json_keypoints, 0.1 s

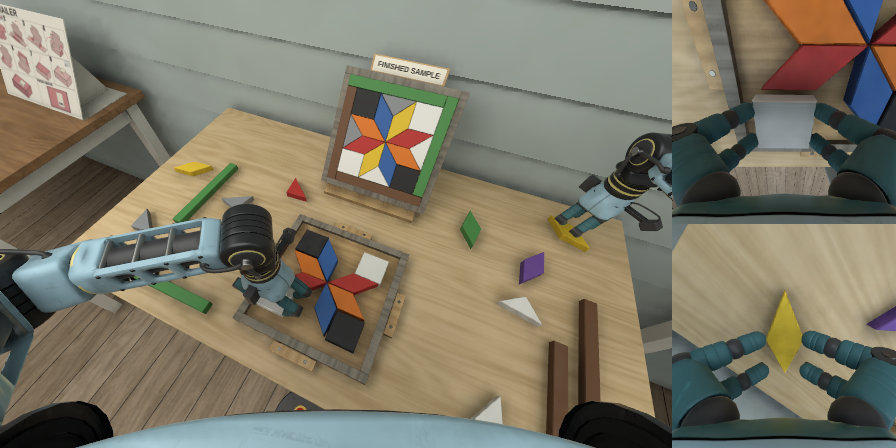R 490 -553 27, 0 0 -100, -44 90 0, 30, tips 19 -23 109, 19 23 109, -19 24 109, -19 -23 109. L 320 115 36, 0 0 -100, -41 -91 0, 52, tips 19 34 119, 19 -34 119, -19 -34 119, -19 34 118. Base. Head 0 55. Camera 126 -2 567, 57 0 -82, 0 -100 0
{"right": {"points": [490.6, -553.1, 147.5, 501.5, -575.7, 27.5, 479.3, -530.5, 27.5], "thumb": [18.6, -23.2, 109.0], "index": [18.6, 23.3, 109.5], "middle": [-18.6, 23.6, 109.2], "ring": [-18.6, -23.4, 109.2]}, "left": {"points": [320.5, 115.0, 155.6, 305.4, 81.7, 35.8, 335.0, 147.6, 35.5], "thumb": [18.6, 34.5, 118.7], "index": [18.6, -34.0, 118.5], "middle": [-18.6, -34.1, 118.5], "ring": [-18.6, 34.3, 118.5]}, "base": [0.0, 0.0, 0.000], "head": [0.000, 0.960]}

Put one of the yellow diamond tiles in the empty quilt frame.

{"right": {"points": [488.7, -552.8, 140.8, 499.3, -575.3, 20.8, 477.5, -530.1, 20.9], "thumb": [18.6, -23.1, 108.9], "index": [18.6, 23.4, 109.4], "middle": [-18.6, 23.9, 109.1], "ring": [-18.6, -23.4, 109.1]}, "left": {"points": [320.8, 115.2, 149.3, 308.9, 88.6, 29.4, 332.3, 140.9, 29.2], "thumb": [18.6, 27.6, 117.5], "index": [18.6, -22.9, 116.0], "middle": [-18.6, -23.9, 116.5], "ring": [-18.6, 22.5, 115.5]}}
